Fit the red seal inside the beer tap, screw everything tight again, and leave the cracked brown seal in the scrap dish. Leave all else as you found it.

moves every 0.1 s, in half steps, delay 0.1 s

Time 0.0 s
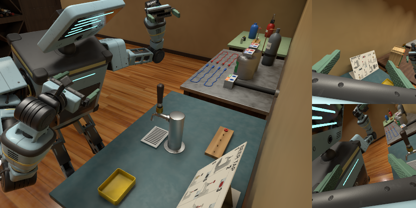C533 R440583412527507596587541473110e390647367 L515544500530506405405516472110e503613578

hold
B499501499
B498505496
B496509492
B494514488
B493518484
B491522481
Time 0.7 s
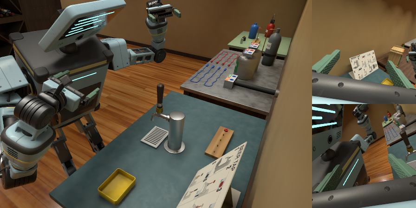C533 R440583415529507595587541471110e388647371 L517544500528507404405516474110e507613580

B490526478
B489529475
B487532472
B486534471
B486536469
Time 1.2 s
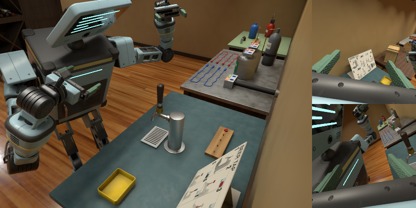C533 R440583425537507593584541463110e384647386 L524544504519507402403516482110e520613583

B486537468
B485537467
B485537468
B485537469
B486536469
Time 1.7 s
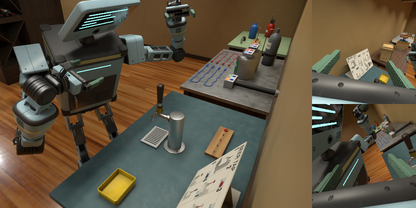C533 R440583440548507587579541453110e380647407 L533544507507506400401516494110e540613587

B487534470
B488532472
B488529475
B489525478
B491522481
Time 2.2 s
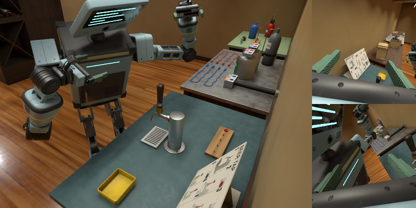C533 R443583453558507581573541445110e379647427 L543545510496506400401516505110e558613588

B493518484
B495514488
B496510492
B498505496
hold
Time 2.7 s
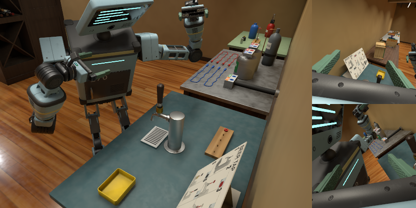C533 R445583459562507578570541441110e380647437 L547545510490506401402516511110e567613587

hold
hold
hold
hold
hold
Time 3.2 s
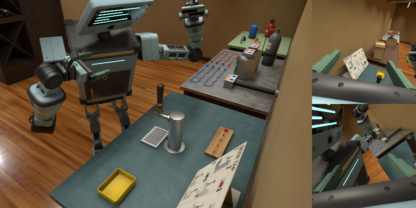C533 R444583459562507578570541441110e380647437 L547544510490506401402516511110e567613587

hold
L499504497502502496500
L497506497501502494500
L495508496501504492500
L494510495502504490500e503504488
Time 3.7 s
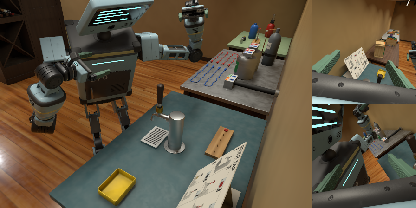C533 R444583459562507578570541441110e380647437 L547545510489507401403519512110e567614587

L494512493503506488500e505506485
L493512490502508486500e504506486
L491514490503508484500e504504486
L487516490503508479500e505504485
L483518488503512477500e506506481
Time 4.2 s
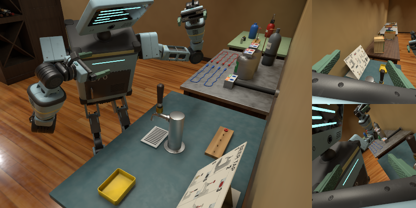C533 R444583459562507578570541441110e380647437 L545549507484511402407532519110e568615584

L482520486504514476500e507504475
L481520483503514473500e507504475
L479522482502516470500e506502472
L478524481503518469500e507502470
L477524479501520468500e506500468
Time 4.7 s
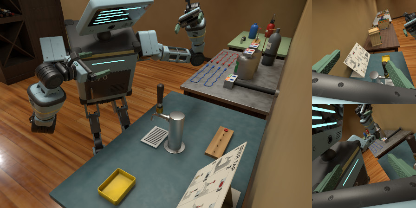C533 R444583459562507578570541441110e380647437 L539555502474521406424556533110e570616575

L476526474501524468500e506502468
L477526472502526466500e506498461
L478526471502526466500e506496461
L478526466500528465500e505496459
L477528463501530463500e505494454
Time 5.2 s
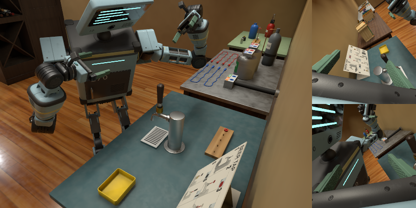C533 R444583459562507578570541441110e380647437 L532563494460533414456575549110e572616565

L476528461501532463500e505494450
L475530458498534464500e502492451
L472530459498534464500e501488452
L470530460499536462500e500484450
L467530461497538462500e498480451
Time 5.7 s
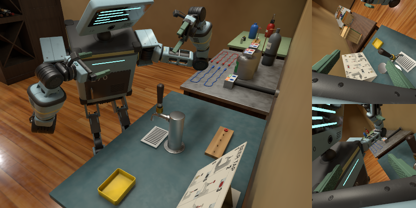C533 R444583459562507578570541441110e380647437 L526570484450547427497583555110e572614554

L466532463497540462500e497476453
L465534465498540460500e496470455
L464534467498542460500e494470454
L465532469499542462500e494470456
L466532472499542462500e493468457
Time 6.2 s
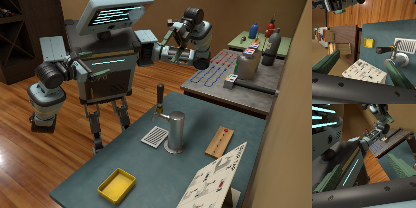C533 R444583459562507578570540441110e380647437 L516579474447566447548575545110e571607541

L469532475499542462500e491464461
L471530481501542463500e489460465
L475532482500542465500e488460468
L479530484502540466500e487458470
L484528486504538467500e486458472
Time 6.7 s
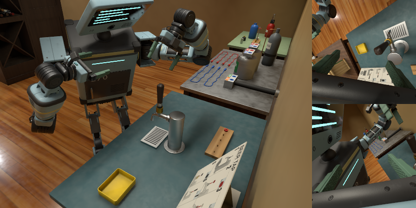C533 R444583459562507578570541441110e380647437 L508588468455583467584552517110e568597530

L488528488503536469500e486460476
L493526490504534471500e487462479
L497524492506532472500e484464482
L501520494507530475500e485462485
L504518495506528476500e485462489
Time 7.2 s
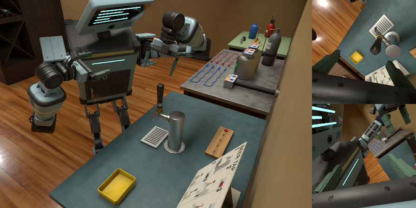C533 R444583459562507578570540441110e380647437 L505596465473595483596525488110e564586523

L506516496507526479500e485466489
L506512496506524481500e487472490
L508512497506520481500e486470492
L509512500507518484500e487472494
L509506500506516487500e489478495
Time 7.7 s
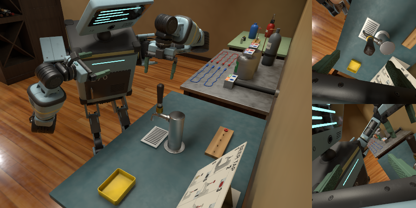C533 R444583459562507578570541441110e380647437 L507600464490599494594508467110e560577521

L509506500505512489500e491482496
L509506500505510489500e490484493
L506504501504508491500e493486497
L504502500502506495500
L503500499502504496500
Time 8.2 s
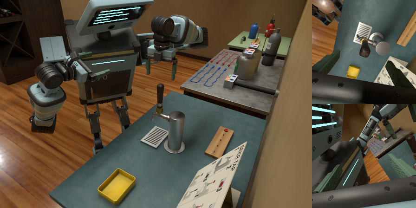C533 R444583459562507578570541441110e380647437 L509601464499600499591500458110e558572520

hold
L500500500
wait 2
L501516498499498502460
L501534498499496502460
L501540498499496502460e505512502
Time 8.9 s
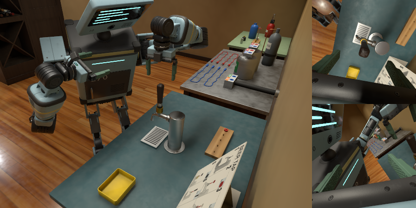C533 R444583459562507578570541441110e380647437 L510603464500600499590500457106e558572519

L501538498499498502460
L499536497500500500469
L499536497
L500536500
L502534501
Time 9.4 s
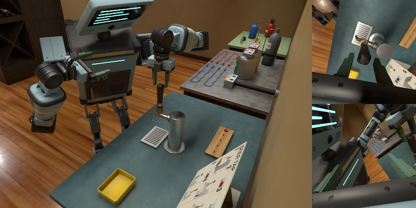C533 R444583459562507578570541441110e380647437 L510613464499600499591500458046e560577520

L500524500
L500514500500498500471
hold
hold
hold
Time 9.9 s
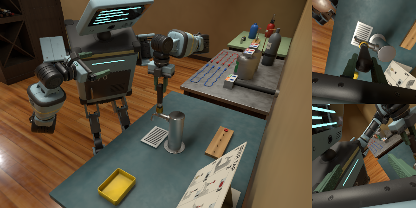C533 R444583459562507578570541441110e380647437 L510619464499600499591500459031e561579520

L500500500500454500500e500492504
L500500500500410500500
L500500500500396500500e499482508
L500500500500394500500
L500500500500394500500e497480507
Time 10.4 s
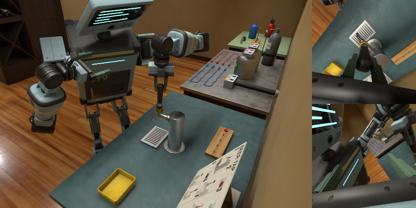C533 R444583459562507578570541441110e380647437 L510619464499600499599501511031e560577521

L500500500500396500500
L500500500500396500500
L500500500500394500500e497482507
L500500500500394500500
L500500500500394500500
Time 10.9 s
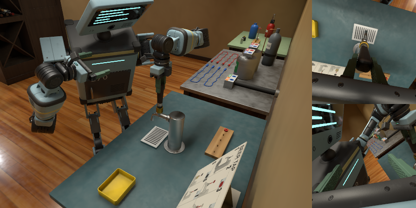C533 R444583459562507578570541441110e380647437 L510619464499600500545501589031e560572522

L500500500500394500500e494478508
L500500500500394500500
L500500500500396500500
L500500500500396500500
L500500500500396500500e490476507
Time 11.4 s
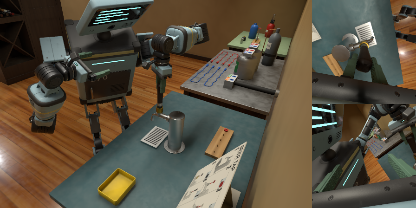C533 R444583459562507578570541441110e380647437 L510619464499600499449500586031e558567524

L500500500500396500500
L500500500502394501500
L500500500502394501500e489478504
L500500500500396500500
L500500500501396498500
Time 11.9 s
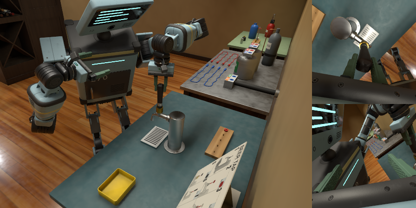C533 R444583459562507578570541441110e380647437 L510619464499600499400499504031e556562526

L500500500501396498500e496492500
L500500500500400500500
L500500500500400500500e497496501
L500500500500400500500e497500497
L500500500502400501500
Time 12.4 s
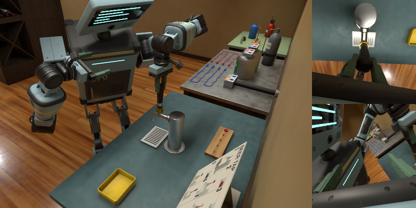C533 R444583459562507578570541441110e380647437 L510619464499600499440499420031e555559527

L500500500502400501500e501502498
L500500500501398498500
L500500500502398501516
L500500500502426501500
L500500500500470500500e502506496
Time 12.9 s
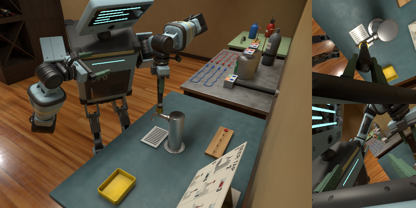C533 R444583459562507578570541441110e380647437 L510619464499600499531500405037e554557527

L500500500500524500500e511526490
L502502501500572500500
L500500500500596500500
L500500500500602500500
L500500500500602500500
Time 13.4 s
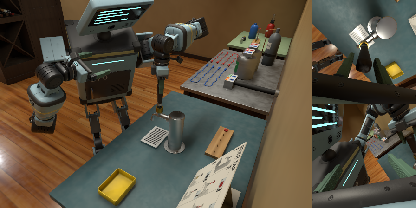C533 R444583459562507578570541441110e380647437 L510619464499600499500499400047e556562526

L500500500500602500500e507518494
L500500500500602500500
L500500500500602500500
L500500500500602500500e506516496
L500500500500602500500
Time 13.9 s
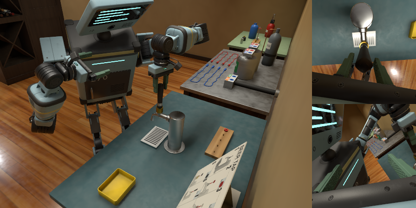C533 R444583459562507578570541441110e380647437 L510619464499600500418499443047e559568524

L500502500499602502500e503508499
L500502500499602502500
L500500500500602500500e503510497
L500500500500602500500
L500500500500602500500
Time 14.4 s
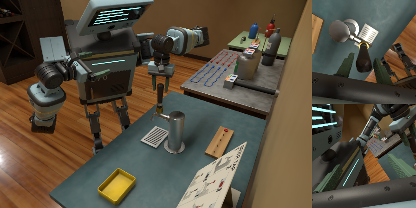C533 R444583459562507578570541441110e380647437 L510619464499600500407499536047e559572523

L500500500500602500500e504516495
L500500500500602500500
L500500500500602500500
L500500500500602500500e503514497
L500500500499602502500
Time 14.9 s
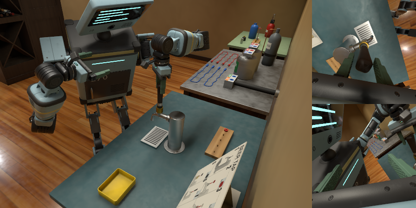C533 R444583459562507578570541441110e380647437 L510619464499600500477500597047e560576521

L500500500500602500500
L500500500500602500500e501512494
L498500499500602500500
L500500500500602500500
L500502500500602500500e499512493
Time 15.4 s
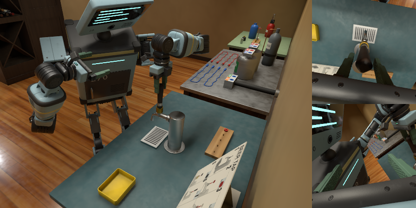C533 R444583459562507578570541441110e380647437 L510619464499600499574501567047e561581519

L501500498500600500470
L500498500500572500500
L500500500500534500500
hold
hold
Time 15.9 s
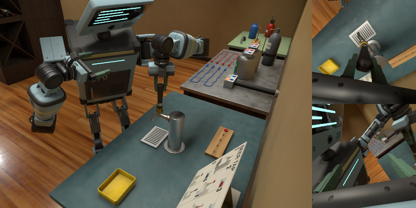C533 R444583459562507578570541441110e380647437 L510619464499600500599501511030e561583518

L500500500500456500500
L500500500500414500500e499484506
L500500500500398500500
L500500500500398500500
L500500500500398500500
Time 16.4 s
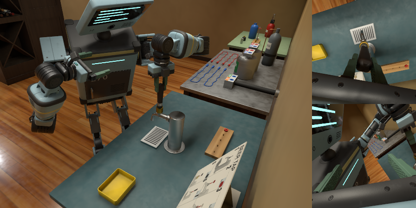C533 R444583459562507578570540441110e380647437 L510619464499600499581501558030e561581519

L500500500500398500500e498484505
L500500500500398500500
L500500500500398500500e499482508
L500500500500398500500
L500500500500398500500
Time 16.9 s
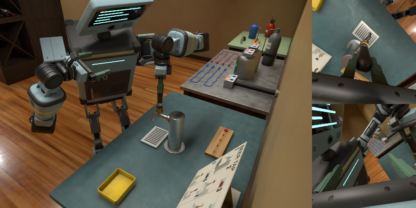C533 R444583459562507578570541441110e380647437 L510619464499600499498501600030e561577521

L498500499500398500500e496482505
L498500499500398500500
L500500500502398501500
L500500500502398501500e495480506
L500500500500398500500
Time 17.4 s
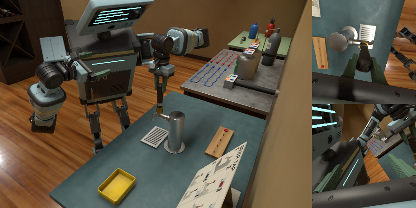C533 R444583459562507578570541441110e380647437 L510619464499600499417500555030e560573522

L500500500500398500500
L500500500500398500500
L500500500500398500500e494478508
L500500500500398500500
L500500500500398500500
